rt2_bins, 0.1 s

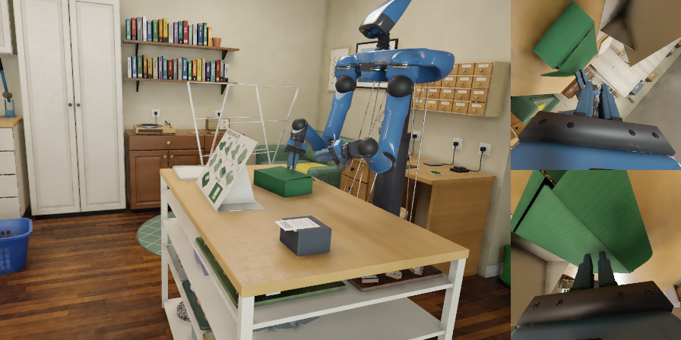R 552 87 933, 38 44 -81, -92 26 -28, 14. L 531 286 1019, 43 -85 -31, 57 -1 82, 16. Base. Camera 1389 1654 1309, -38 -90 -22, -93 38 5

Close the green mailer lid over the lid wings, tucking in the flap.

0 128 128 132 128 128 128 217 128 128 128 128 128 128 212 128 128 128
